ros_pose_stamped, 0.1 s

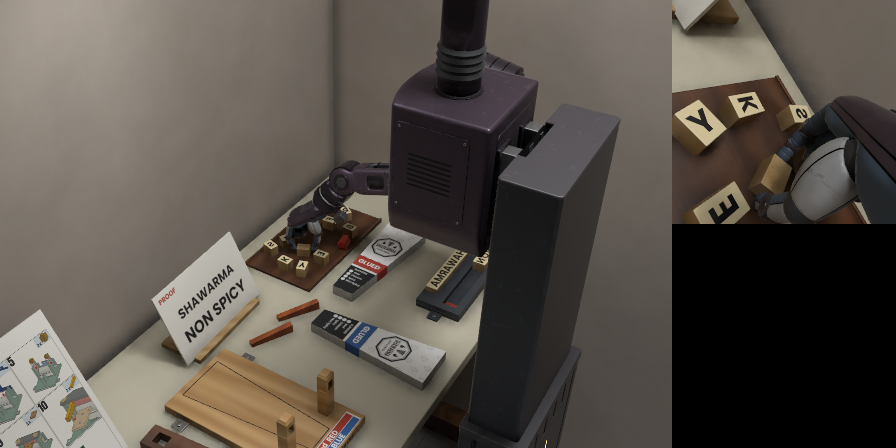R 478 -227 29, 0 -1 -100, 90 44 0, 19, tips 13 17 105, 13 60 105, 6 37 62, -8 34 55, -18 32 50. Base. Camera -364 965 1151, 43 -68 -59, -85 -53 -1
pose: {position: {x: 0.4782, y: -0.2271, z: 0.0295}, orientation: {x: 0.531, y: 0.847, z: -0.003, w: 0.002}}
gripper: {position: 0.0186}
thumb: {thumb_x: 0.0129, thumb_y: 0.0173, thumb_z: 0.1046}
index: {index_x: 0.0126, index_y: 0.0604, index_z: 0.1054}
middle: {middle_x: 0.0056, middle_y: 0.0366, middle_z: 0.0620}
ring: {ring_x: -0.0085, ring_y: 0.0337, ring_z: 0.0553}
little: {little_x: -0.0181, little_y: 0.0324, little_z: 0.0497}
base: {forward: 0.0000, left: 0.0000, turn_left: 0.000}

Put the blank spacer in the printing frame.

pose: {position: {x: 0.4783, y: -0.2269, z: 0.0296}, orientation: {x: 0.531, y: 0.847, z: -0.003, w: 0.002}}
gripper: {position: 0.0124}
thumb: {thumb_x: 0.0128, thumb_y: 0.0211, thumb_z: 0.1046}
index: {index_x: 0.0125, index_y: 0.0556, index_z: 0.1054}
middle: {middle_x: 0.0056, middle_y: 0.0366, middle_z: 0.0621}
ring: {ring_x: -0.0085, ring_y: 0.0336, ring_z: 0.0553}
little: {little_x: -0.0178, little_y: 0.0325, little_z: 0.0498}
base: {forward: 0.0000, left: 0.0001, turn_left: 0.000}
